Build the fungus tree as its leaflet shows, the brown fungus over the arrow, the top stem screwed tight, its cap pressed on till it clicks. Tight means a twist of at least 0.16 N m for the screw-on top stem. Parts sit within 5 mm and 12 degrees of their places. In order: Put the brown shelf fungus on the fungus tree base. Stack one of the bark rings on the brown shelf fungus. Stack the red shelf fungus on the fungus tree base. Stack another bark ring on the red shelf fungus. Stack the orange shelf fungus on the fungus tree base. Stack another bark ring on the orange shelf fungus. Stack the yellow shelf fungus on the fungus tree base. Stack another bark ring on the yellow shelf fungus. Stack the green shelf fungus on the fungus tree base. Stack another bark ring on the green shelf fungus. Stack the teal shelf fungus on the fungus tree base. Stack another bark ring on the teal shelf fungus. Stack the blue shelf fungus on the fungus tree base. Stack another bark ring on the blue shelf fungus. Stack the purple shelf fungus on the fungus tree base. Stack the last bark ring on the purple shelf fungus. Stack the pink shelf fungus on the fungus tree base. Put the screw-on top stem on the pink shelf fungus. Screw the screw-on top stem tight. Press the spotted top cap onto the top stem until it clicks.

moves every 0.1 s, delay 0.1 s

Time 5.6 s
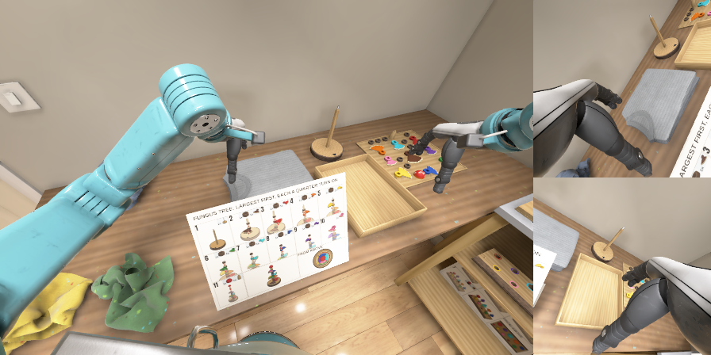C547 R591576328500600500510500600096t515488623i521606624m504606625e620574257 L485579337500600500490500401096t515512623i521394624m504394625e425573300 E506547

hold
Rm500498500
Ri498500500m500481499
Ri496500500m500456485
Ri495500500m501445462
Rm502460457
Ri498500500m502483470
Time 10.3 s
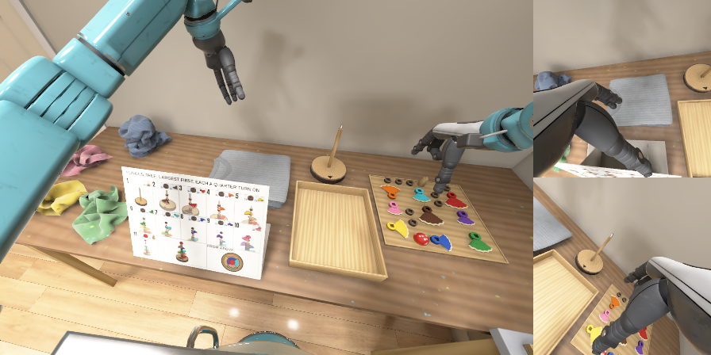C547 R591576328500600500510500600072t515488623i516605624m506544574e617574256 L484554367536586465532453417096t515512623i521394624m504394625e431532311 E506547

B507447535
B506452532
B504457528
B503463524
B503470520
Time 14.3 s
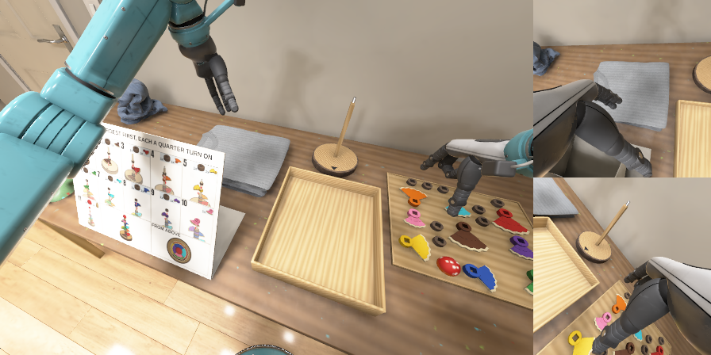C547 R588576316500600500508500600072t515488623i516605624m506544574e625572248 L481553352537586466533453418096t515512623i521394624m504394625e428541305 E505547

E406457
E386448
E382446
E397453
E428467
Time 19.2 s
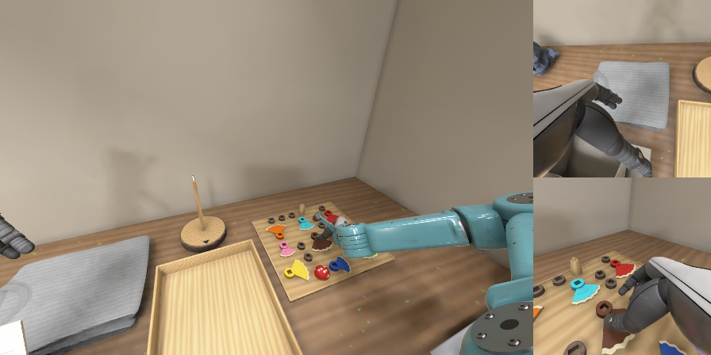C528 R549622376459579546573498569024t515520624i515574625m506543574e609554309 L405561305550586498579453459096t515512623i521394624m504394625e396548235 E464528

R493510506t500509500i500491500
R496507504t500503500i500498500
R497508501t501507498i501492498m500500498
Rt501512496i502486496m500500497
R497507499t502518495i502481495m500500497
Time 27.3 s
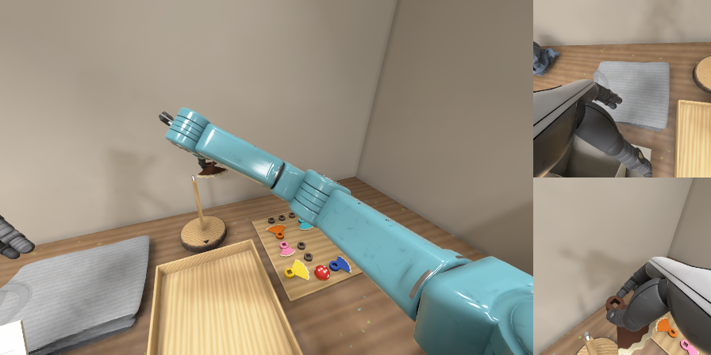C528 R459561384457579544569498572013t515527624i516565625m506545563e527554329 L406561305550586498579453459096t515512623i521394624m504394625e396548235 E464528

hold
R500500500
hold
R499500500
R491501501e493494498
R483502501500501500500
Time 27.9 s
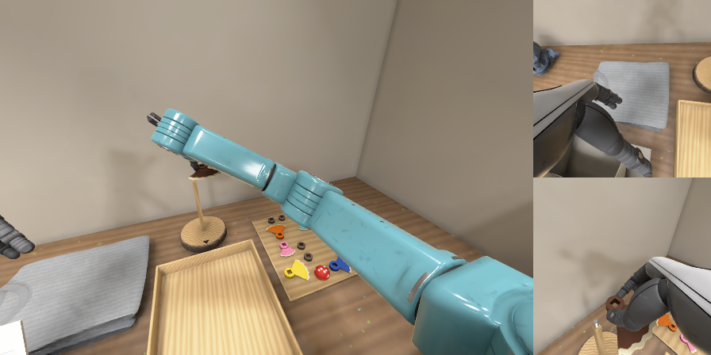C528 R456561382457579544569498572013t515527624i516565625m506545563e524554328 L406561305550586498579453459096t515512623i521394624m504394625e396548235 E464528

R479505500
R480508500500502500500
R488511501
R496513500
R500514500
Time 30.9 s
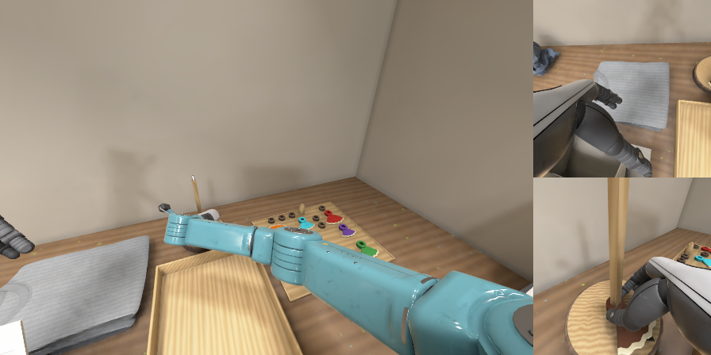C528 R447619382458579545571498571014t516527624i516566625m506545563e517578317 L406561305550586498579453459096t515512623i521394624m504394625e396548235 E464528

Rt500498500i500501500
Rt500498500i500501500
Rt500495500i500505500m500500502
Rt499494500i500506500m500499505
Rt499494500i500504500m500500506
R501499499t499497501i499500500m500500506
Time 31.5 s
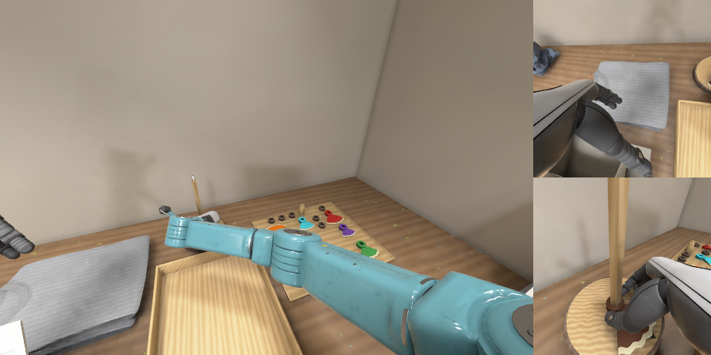C528 R447621382458579545571498571021t516522624i515572625m506544565e517579316 L406561305550586498579453459096t515512623i521394624m504394625e396548235 E464528

R505494496i500499500m500499505
R512489492t500501500
R521483489t500502500m500500502e529502514
R532480489t500502500m500500502
R545481494499498499500
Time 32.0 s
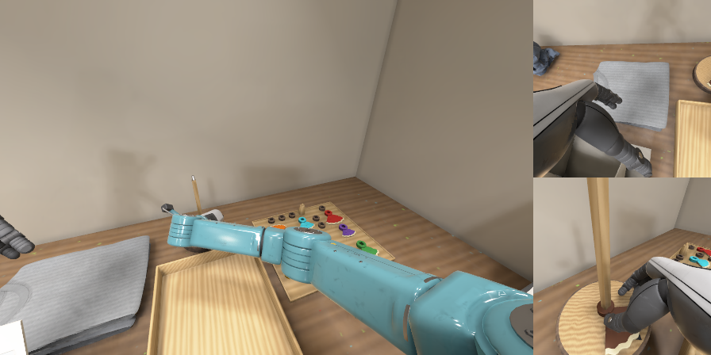C528 R452616379458579545571498571023t515520624i515573625m506543572e524580320 L406561305550586498578453459096t515512623i521394624m504394625e396548235 E464528

R555483501498496498500m500500501
R561488509497494497500e564494513
R561492515497493497500e565489509
R561496520497493497500e562487504
R559498522497493497500e559485500
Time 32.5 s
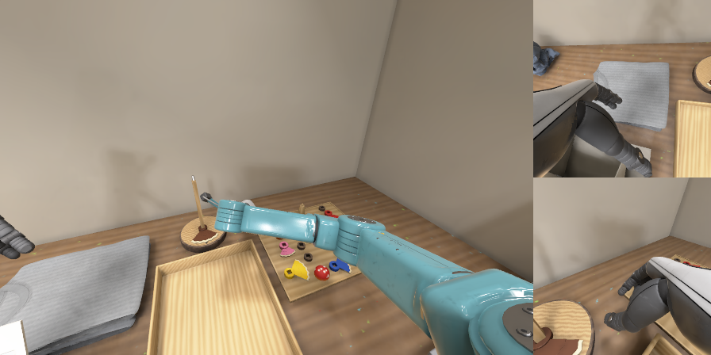C528 R480609381457581540565497576022t515521625i515573625m506543574e555578327 L405561305550586498578453459096t515512623i521394624m504394625e396548235 E464528

R559499524497493497500e555482496
R559499523498493497500e552480492
R560499522498494496500
R558501520498494497500
R548507517498496498500
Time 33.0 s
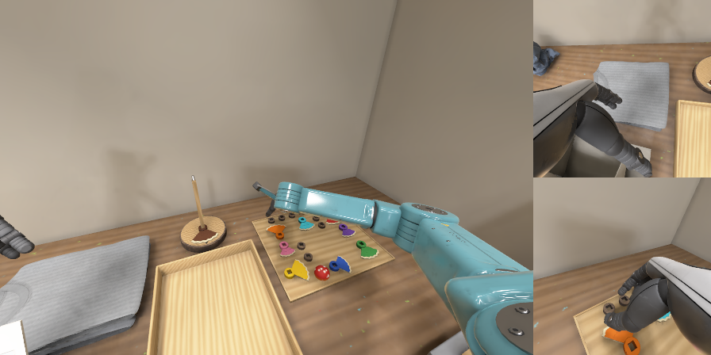C528 R511608392458585531555497583022t515521625i515573625m506543574e583569324 L405561305550586498579453459096t515512623i521394624m504394625e396548235 E464528

R536512515499498499500
R518516512
R505516508
R498511504
hold
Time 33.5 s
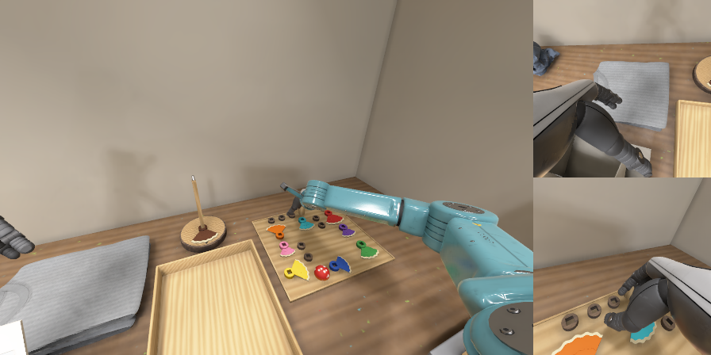C528 R526614399458587527551498586022t515521625i515573625m506543574e592566320 L406561305550586498579453459096t515512623i521394624m504394625e396548235 E464528

hold
hold
R496505502
R491511505
R487517507
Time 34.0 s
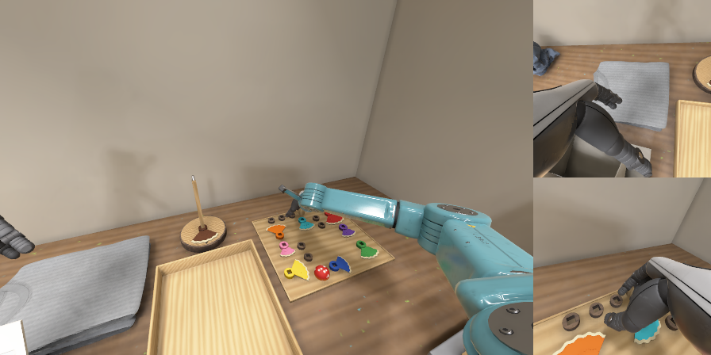C528 R525617400458587527552498586022t515521625i515573625m506543574e591567321 L405561305550586498579453459096t515512623i521394624m504394625e396548235 E464528

R486519508
R488517507501500499500
R491514506t500503500i500497500e487506504
R494510504t500509500i500492500
R495507503t500503500i500498500
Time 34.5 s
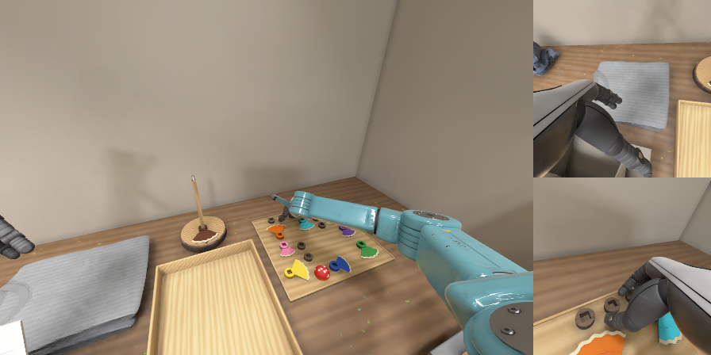C528 R519625404459587528552497586020t516522625i516571625m506543574e583573323 L406561305550586498579453459096t515512623i521394624m504394625e396548235 E464528

R498504501t500506499i500494499m500500499
Rt500503500i500496500m500500501
Rt500504500m500500501
Rt500502500i500499500
Rt500506498i501495498m500500498
Rt500509497i501491497m500500497
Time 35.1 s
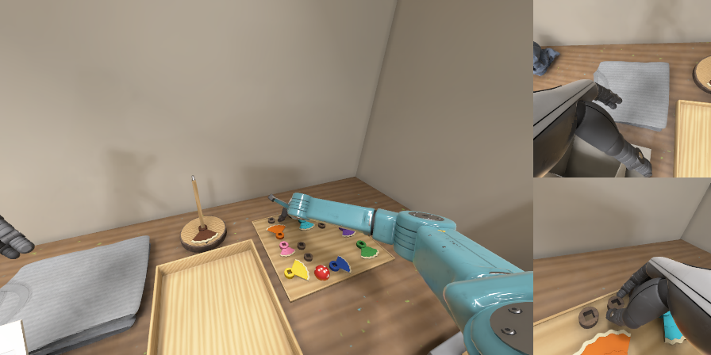C528 R518626404459587528552497586012t516527625i515566626m506543574e581574323 L406561305550586498579453459096t515512623i521394624m504394625e396548235 E464528

Rt500510497m500500497
Rt500509498m500500497
R500499501t500504499i500497499m500500497
R499492500m500500497
R496483499m500500497
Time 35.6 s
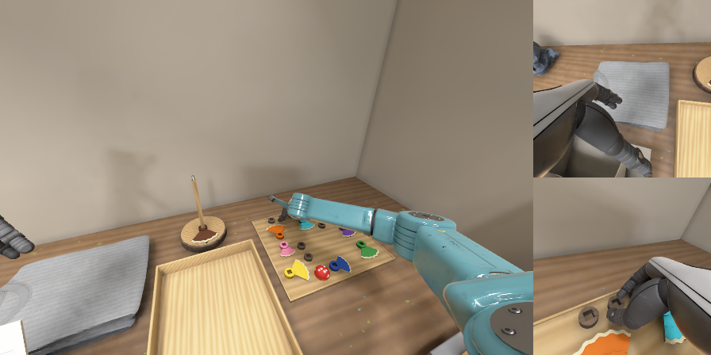C528 R518626404459587528552497586011t516528624i515566625m506543570e581574323 L406561305550586498579453459096t515512623i521394624m504394625e396548235 E464528

R488474496
R477468493500499500500
R460469488500498501500
R448472484500498500500e469498511
R447468484500498500500
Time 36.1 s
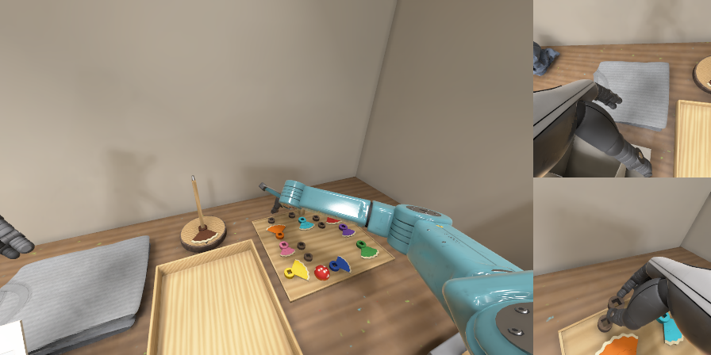C528 R509613401458586528550497586011t516528624i515566625m507543567e577571326 L406561305550586498579453459096t515512623i521394624m504394625e396548235 E464528

R451460485500497500500
R459453487
R465446490500498500500
R470442491e470476509
R472441491e469472508
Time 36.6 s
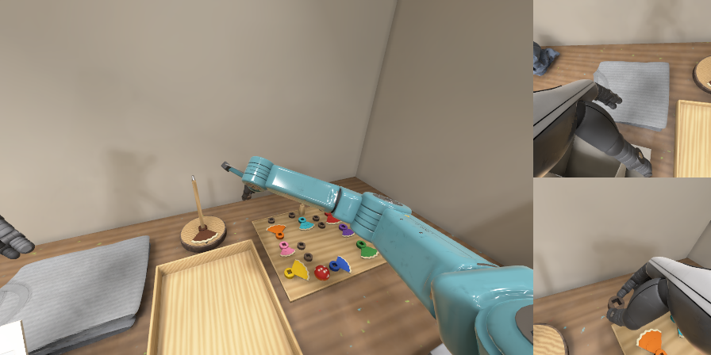C528 R485591394457586526547497588011t516528624i515566625m507543567e560567331 L406561305550586498579453459096t515512623i521394624m504394625e396548235 E464528

R468445490e464472505
R462451488
R455462486
R453474485m500501500
R461487488t500505499i501494499
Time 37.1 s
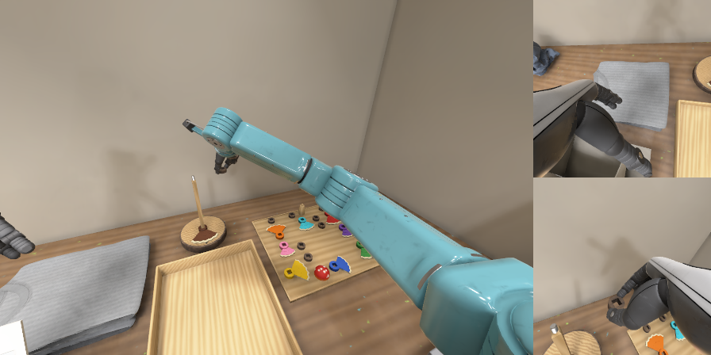C528 R466565388457587525547497588011t516528624i515566625m507543567e539553333 L405561305550586498579453459096t515512623i521394624m504394625e396548235 E464528

R473495492t500506499i501493499m500501499
R487499496t500507499i501492499m500501498
Rt499504499i500496499m500500498
Rt500504499m500499500
hold
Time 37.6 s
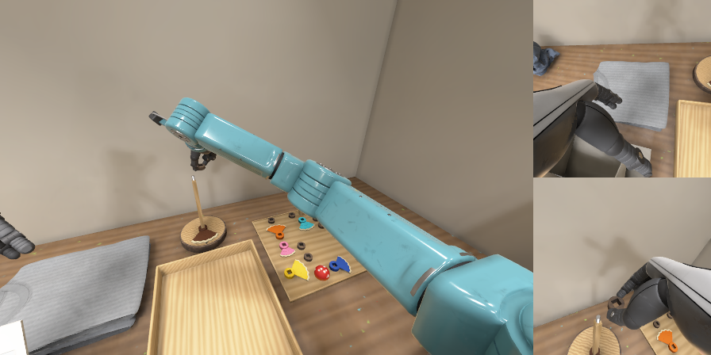C528 R454561384457587526547497588012t515528624i515566625m507545565e527549330 L405561305550586498579453459096t515512623i521394624m504394625e396548235 E464528

R499501500i501496499m500500501
R491502499500502500500
R483503497500504500500
R482507497500505500500
R487512498500505500500
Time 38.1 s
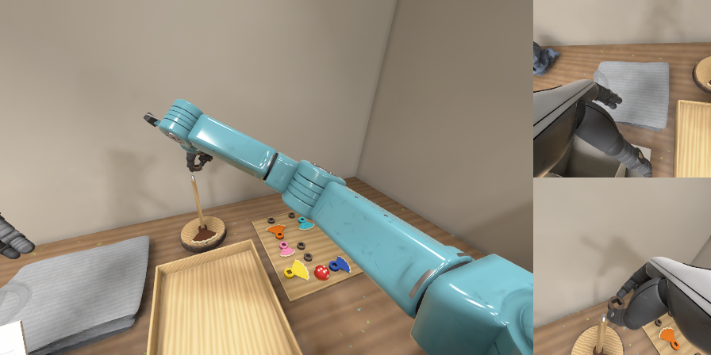C528 R450562383458587527549497587012t515528624i516566625m507544566e523549328 L405561305550586498579453459096t515512623i521394624m504394625e396548235 E464528

R494514499
R498514499
R500513500e503504502
R500513500
R500512500
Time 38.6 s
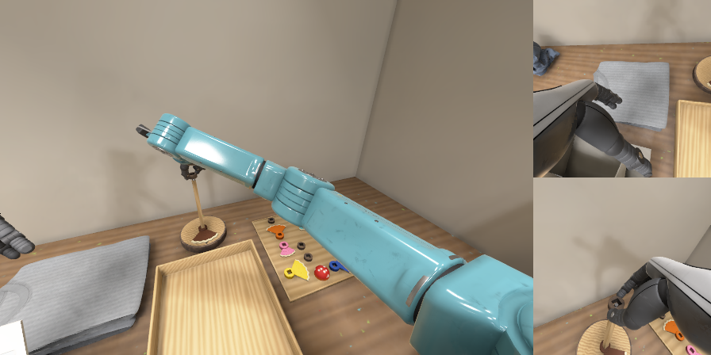C528 R447568383459587529553497585012t515528624i516566625m507544566e519551326 L405561305550586498579453459096t515512623i521394624m504394625e396548235 E464528

R500515500
R500522500
R500531500
R500540500
R500545500
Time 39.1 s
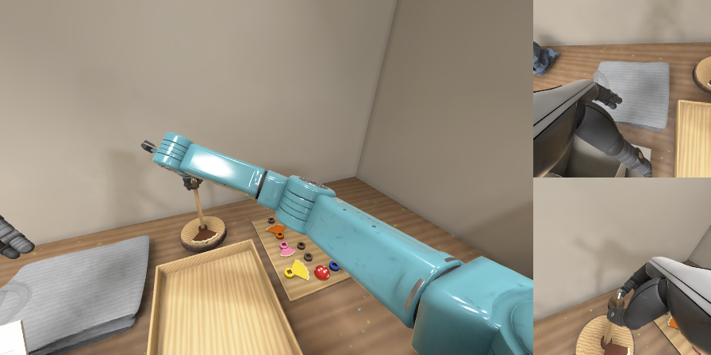C528 R447579383459587529553497585012t515528624i516566625m507544566e521557326 L406561305550586498579453459096t515512623i521394624m504394625e396548235 E464528

R500547500
R500547500e502519496
R500548500
R500546500
R500539500
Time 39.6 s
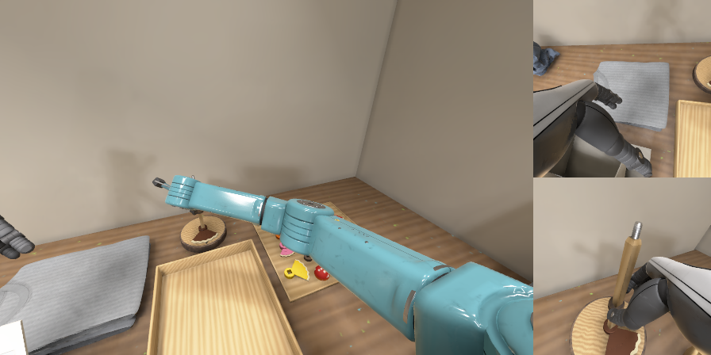C528 R447603383459587529553497585012t515528624i516566625m507544566e522568324 L406561305550586498579453459096t515512623i521394624m504394625e396548235 E464528

R500529500t501503500i500497500m500500501
R500519499t500501500i500499500m500500501
R500512500t500499500i500501500m500500499
R500506500t500499500m500500499
Rt500498500i500502500
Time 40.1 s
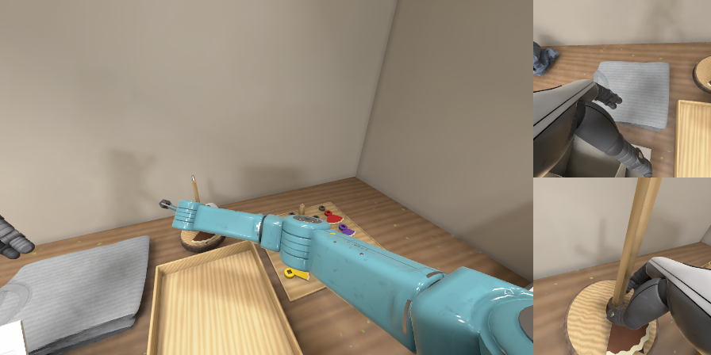C528 R447617383459587529553497585013t515527624i515567625m507544566e521574321 L406561305550586498579453459096t515512623i521394624m504394625e396548235 E464528

Rt500497500i500503500
Rt500496500i500504500
Rt500496500m500500504
Rm500500506
R501498500t501498500i500502500m500500506
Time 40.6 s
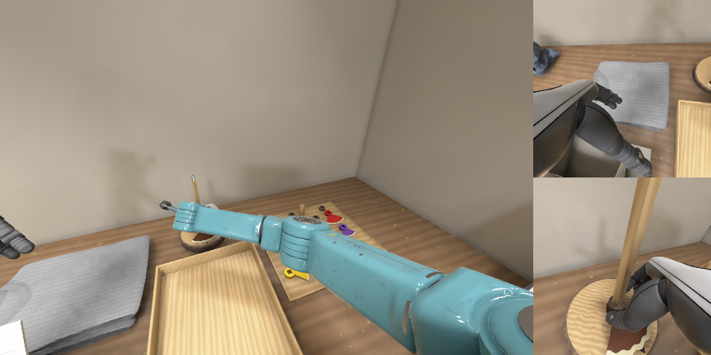C528 R447618383459587529553497585019t515523624i515571625m507544567e521575321 L406561305550586498579453459096t515512623i521394624m504394625e396548235 E464528

R507493496t501497500i500502500m500500504
R514488492m499500503
R526483489e532499513
R537481487499501500500m500500501e542498515
R551484489499504499500e550500513
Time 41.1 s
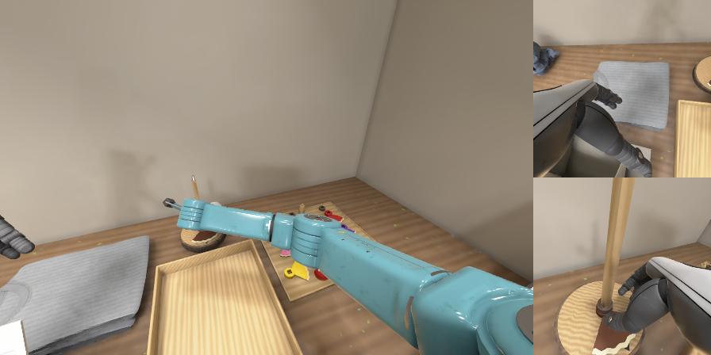C528 R453613380459586529553497585024t515520624i515574625m506544574e530575324 L406561305550586498578453459096t515512623i521394624m504394625e396548235 E464528

R561491494499506498500e553501509
R565495502498509498500e551499506
R566498509498512498500e547497503
R566500514498513497500e543495500
R565500516497513497500e541493498
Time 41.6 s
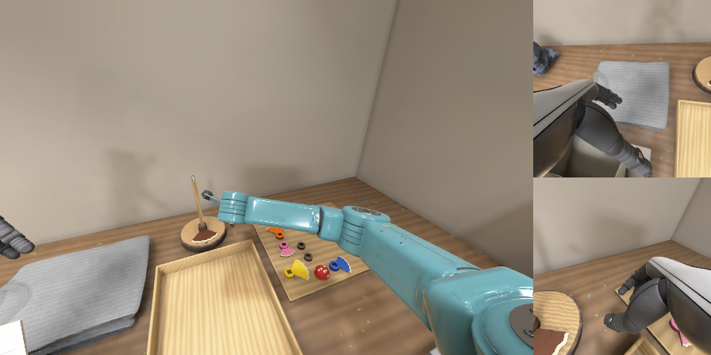C528 R484608378464588532563497577024t515520624i515574625m506544574e556574329 L406561305550586498578453459096t515512623i521394624m504394625e396548235 E464528

R565500517497513498500e540492496
R564500517498513498500e538491495
R564501517498512498500e536489493
R564500518497512498500e534488492
R565500518497513498500e531487492
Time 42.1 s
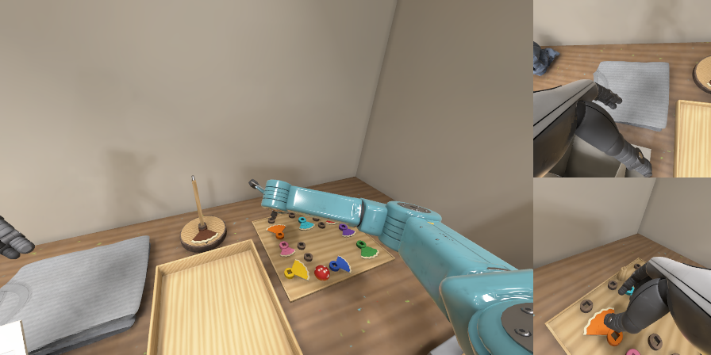C528 R518609387475590536579498561024t515520624i515574625m506544574e577570326 L406561305550586498578453459096t515512623i521394624m504394625e396548235 E464528

R564501518498513498500
R563502518498512498500
R562503519498511499500
R560507520498509499500
R553511521499506499500
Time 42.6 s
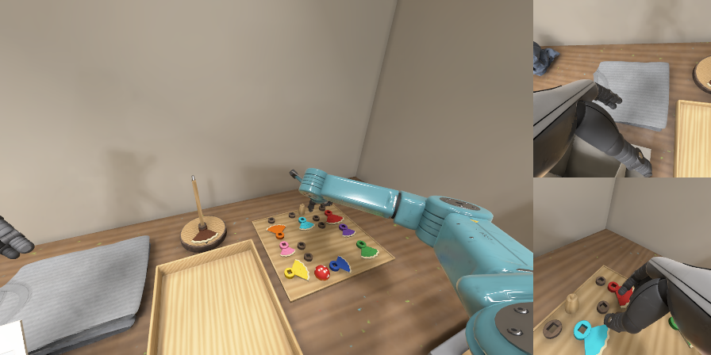C528 R552609397486592536591498542024t515520624i515574625m506544574e591564322 L406561305550586498579453459096t515512623i521394624m504394625e396548235 E464528

R536514517
R518514512500501500500
R506510506
hold
hold
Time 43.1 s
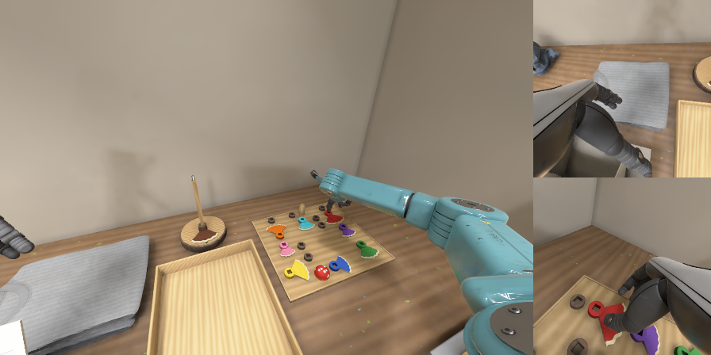C528 R569615405488593535593498537024t515520624i515574625m506544574e594564320 L406561305550586498579453459096t515512623i521394624m504394625e396548235 E464528

hold
hold
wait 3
R497508506
R494517512
R494522514e482510508
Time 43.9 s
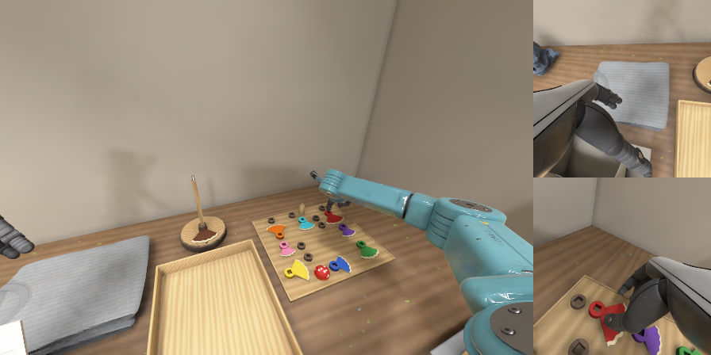C528 R568617406488593535593498537024t515520624i515574625m506544574e593565320 L406561305550586498579453459096t515512623i521394624m504394625e396548235 E464528

R495521513t500503500i500497500
R497516509t500509500i500492500
R498512505t500503500i500498500
R499507502t500509498i501491498m500500498
Rt500503500i500499500m499500500
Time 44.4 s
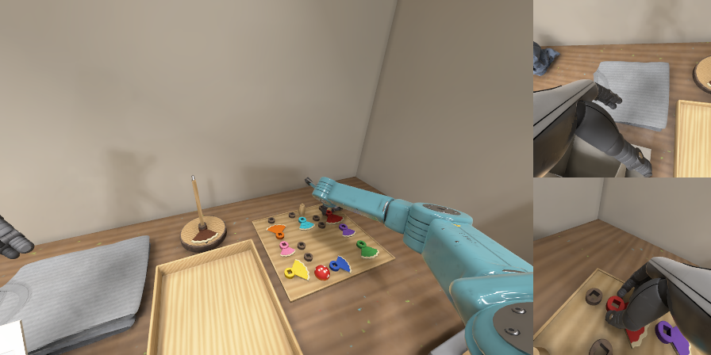C528 R566626411488593535593498537016t516525624i516569626m506544574e585569323 L406561305550586498579453459096t515512623i521394624m504394625e396548235 E464528

Rt500499500i500501500m500500501
Rt500507499i500493499m500500499
Rt501515496i502484495m500500497
Rt501521494i502479494
Ri502482494m500500497
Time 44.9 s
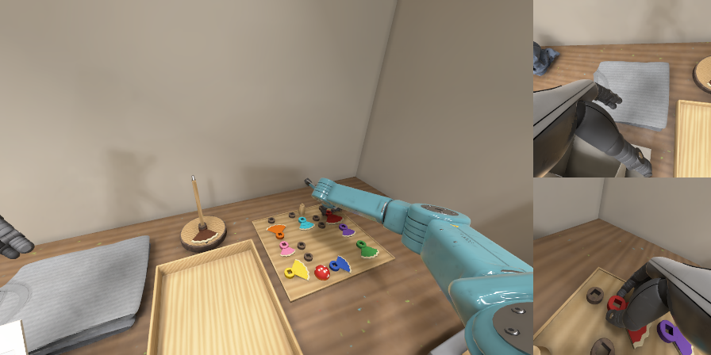C528 R566626412488593535593498537014t516526624i516566625m506544572e585569323 L406561305550586498579453459096t515512623i521394624m504394625e396548235 E464528

R501501501t502522493i503481494m500500497
Rm500500497
Rm500500497
R500500500m500500497
R498493500
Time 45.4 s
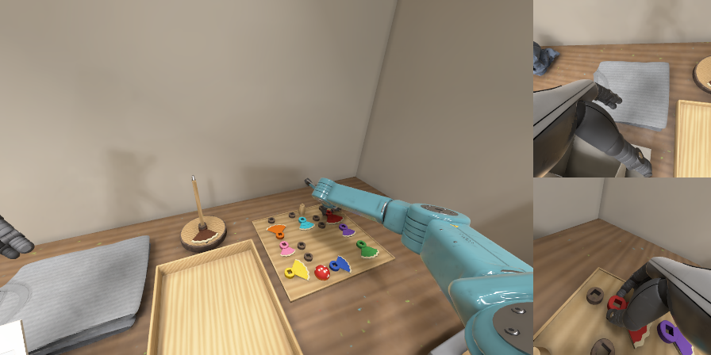C528 R566626412488593535593498537012t516527624i516566625m506544568e585569323 L406561305550586498579453459096t515512623i521394624m504394625e396548235 E464528

R495485499i502480493m500500497
R485476497
R472473494500498500500
R457474491500491500500t501521494m500501499
R447478488500485500500
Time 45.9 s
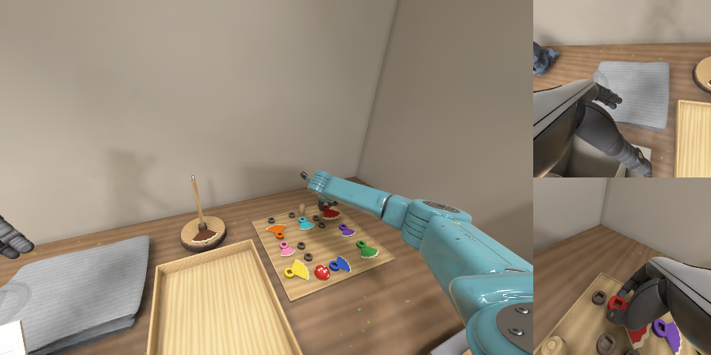C528 R559618410488593535592498538012t516527624i515566625m506544564e584567324 L406561305550586498579453459096t515512623i521394624m504394625e396548235 E464528

R441482487500479500500e493496504
R440485487500475500500e493496504
R441482488500472500500e492496504
R442476488500472500500e491495505
R446468489500472500500
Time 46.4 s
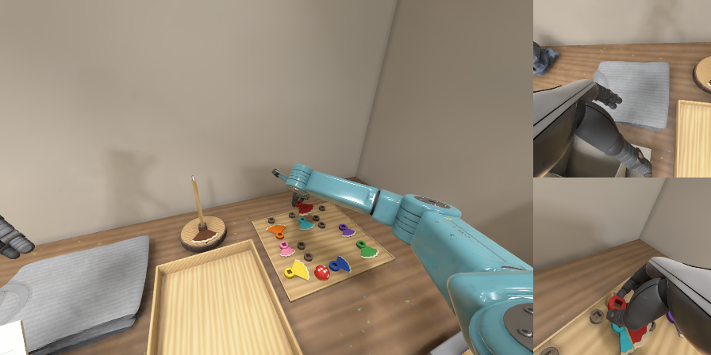C528 R529608404476593528571497570013t515527624i515566625m506545563e580566326 L406561305550586498579453459096t515512623i521394624m504394625e396548235 E464528

R450462490500473501500
R455456492499473501500
R459451492499472500500
R461449493500472500500
R460451493500472501500
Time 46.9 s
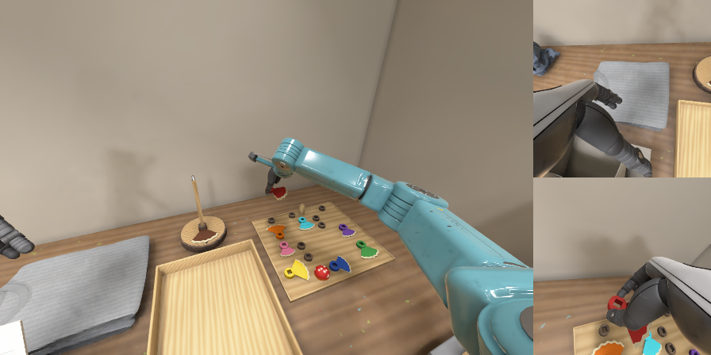C528 R503587398465593513528498596013t515527624i515566625m506545563e574560330 L406561305550586498579453459096t515512623i521394624m504394625e396548235 E464528

R455456492500473501500e473481508
R449462490500473500500
R444470489500473500500
R442479488500475500500
R442486488500481501500
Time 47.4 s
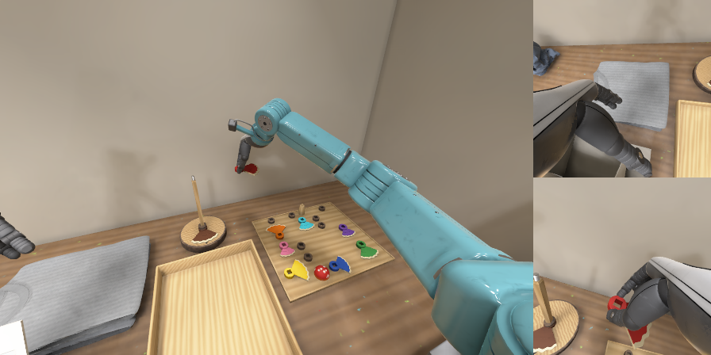C528 R478566392463593494479498598013t515527624i515566625m506545563e557551334 L405561305550586498579454459096t515512623i521394624m504394625e396548235 E464528

R446491489501487501500
R459496491501493500500
R474499494
R488499497
R496500500
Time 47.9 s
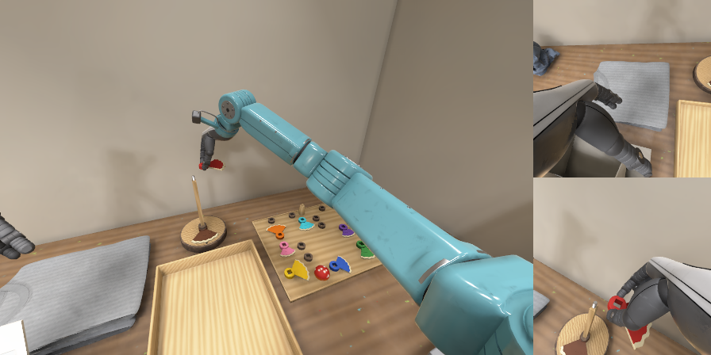C528 R454561387465593486458498591013t515527624i515566625m506545563e536546332 L405561305550586498579453459096t515512623i521394624m504394625e396548235 E464528

hold
hold
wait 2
R501500500
hold
hold
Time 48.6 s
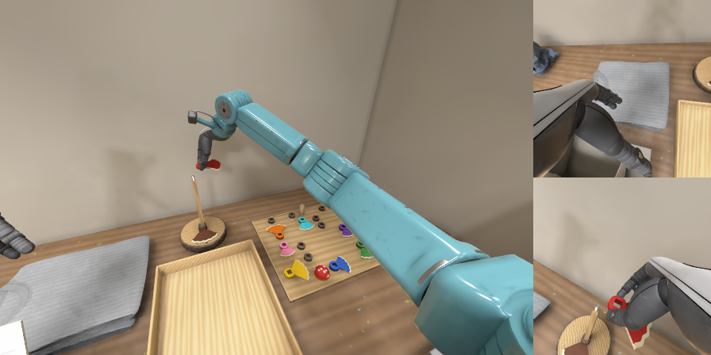C528 R453561387465593487459497591013t515527624i515566625m506545563e535546332 L405561305550586498579453459096t515512623i521394624m504394625e396548235 E464528

hold
R492502496500501500500
R485503492
R483507491500501500500
R486510493
R492513496500501500500
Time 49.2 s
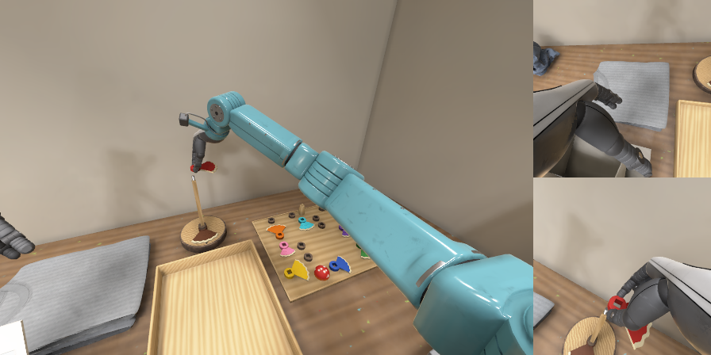C528 R448563384465593487460497592013t515527624i515566625m506545563e532546331 L405561305550586498579453459096t515512623i521394624m504394625e396548235 E464528

R497513499e502504501
R500513500
R501512500
R500512500
R500514500
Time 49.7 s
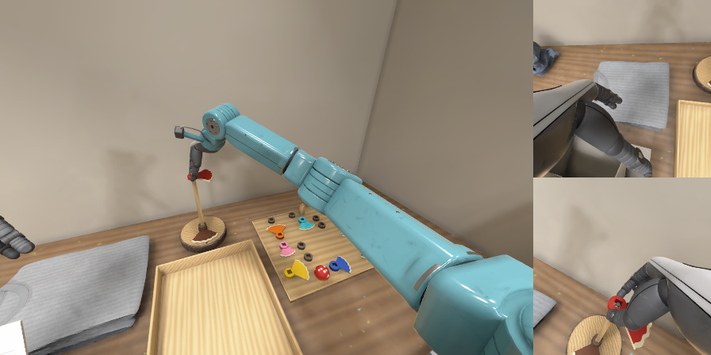C528 R446569383465593487461497592013t515527624i515566625m506545563e533549331 L406561305550586498579453459096t515512623i521394624m504394625e396548235 E464528

R500519500
R500526500
R500535500
R500543500
R500547500
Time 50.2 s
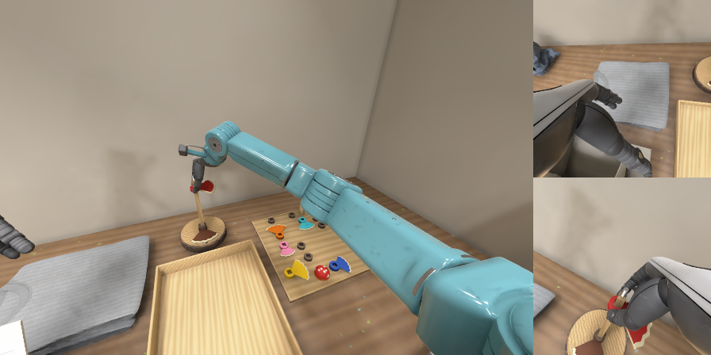C528 R446581383465593487461497592013t515527624i515566625m506545563e534556331 L406561305550586498579453459096t515512623i521394624m504394625e396548235 E464528

R500547500
R500546500
R500544500e501517495
R500537500
R500528500t501516496i502485496
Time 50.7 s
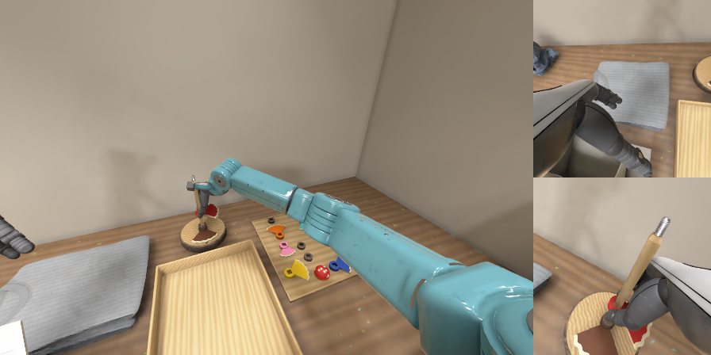C528 R446605383465593487460498592013t515527624i515566625m506545563e535568329 L406561305550586498579453459096t515512623i521394624m504394625e396548235 E464528

R500519499t501506499i501495499
R500512500t500499500i500501500
Rt500499500i500501500
Rt500498500i500501500
Rt500498500i500502500
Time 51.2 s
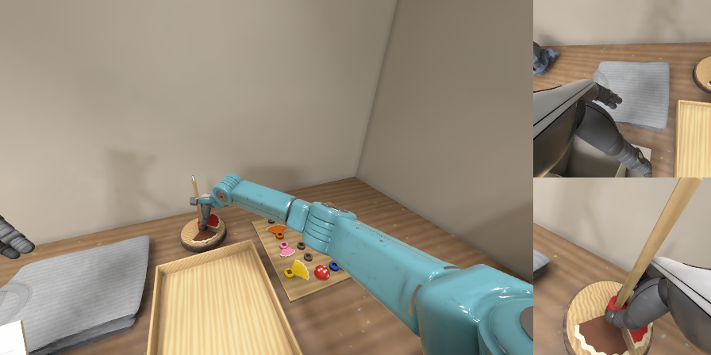C528 R446615383465593487460497592016t515525624i515568625m506545563e535571327 L405561305550586498579453459096t515512623i521394624m504394625e396548235 E464528

Rt500494500i500505500m500500502
Ri500505500m500499505
R500500500m500500506
R501499500t501500500i500501500m500500506
R507495503i500499500m500500506
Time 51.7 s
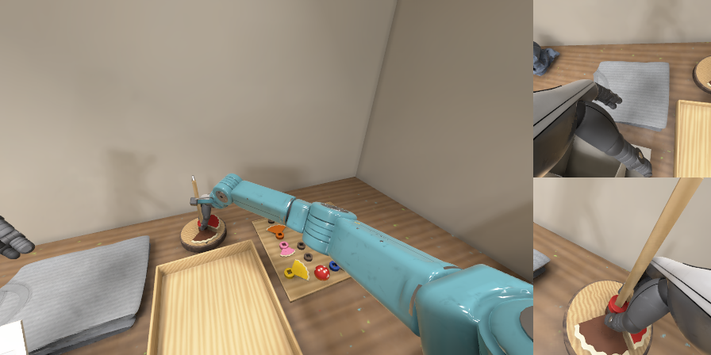C528 R446615383465593487461498592024t515520624i515573625m506544568e535571327 L405561305550586498579453459096t515512623i521394624m504394625e396548235 E464528

R514489506t500501500i500499500
R525484510t500501500
R536483512500502501500m500500501
R547488512499511503500
R555494511498522505500e553503501
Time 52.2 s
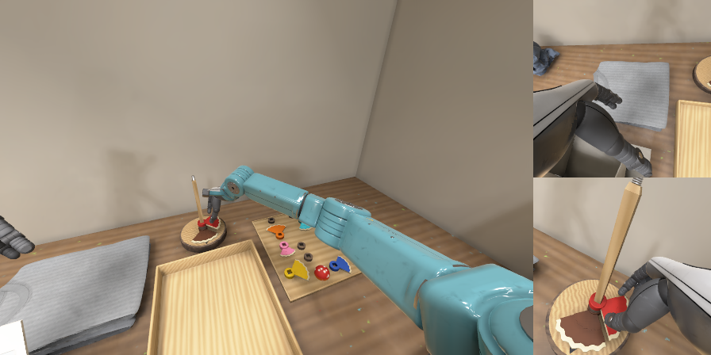C528 R456609387464593488462497592022t515521624i515573625m506544573e544570330 L406561305550586498578453459096t515512623i521394624m504394625e396548235 E464528

R560500506498530508500m500500501
R562502500499534509500
R562502497500536510500
R562502497501537510500
R560504498502536509500
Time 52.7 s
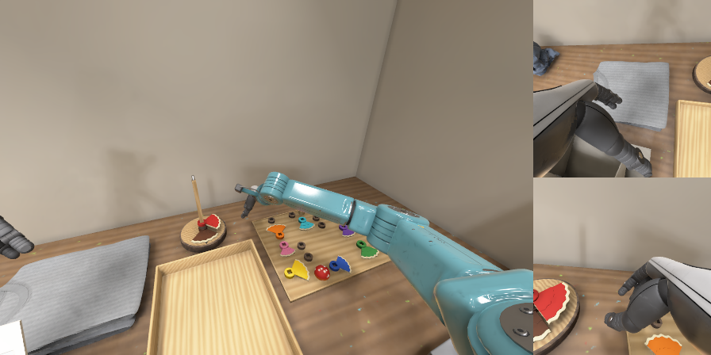C528 R487608390451586510514497599022t515521624i515573625m506544574e572574326 L406561305550586498578453459096t515512623i521394624m504394625e396548235 E464528

R557505499503534508500
R549510502503525505500e523498489
R540514504502516503500
R524517506
R509517506
